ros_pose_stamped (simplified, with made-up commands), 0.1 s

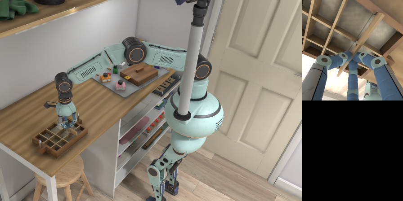R 380 553 71, -6 2 -100, 4 -100 -3, 0, tips 0 -10 147, 5 4 146, -6 5 146. Base. Camera -458 1310 1115, 37 -71 -60, -83 -54 13
pose: {position: {x: 0.3802, y: 0.5529, z: 0.0705}, orientation: {x: -0.999, y: -0.018, z: 0.029, w: 0.013}}
gripper: {position: 0.0000}
thumb: {thumb_x: 0.0000, thumb_y: -0.0099, thumb_z: 0.1467}
index: {index_x: 0.0046, index_y: 0.0045, index_z: 0.1461}
middle: {middle_x: -0.0061, middle_y: 0.0045, middle_z: 0.1458}
base: {forward: 0.0000, left: 0.0000, turn_left: 0.000}

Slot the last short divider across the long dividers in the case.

pose: {position: {x: 0.3801, y: 0.5556, z: 0.0700}, orientation: {x: -0.999, y: -0.025, z: 0.029, w: 0.013}}
gripper: {position: 0.0096}
thumb: {thumb_x: 0.0000, thumb_y: 0.0076, thumb_z: 0.1365}
index: {index_x: -0.0133, index_y: -0.0085, index_z: 0.1319}
middle: {middle_x: 0.0126, middle_y: -0.0074, middle_z: 0.1321}
base: {forward: 0.0000, left: 0.0002, turn_left: 0.000}
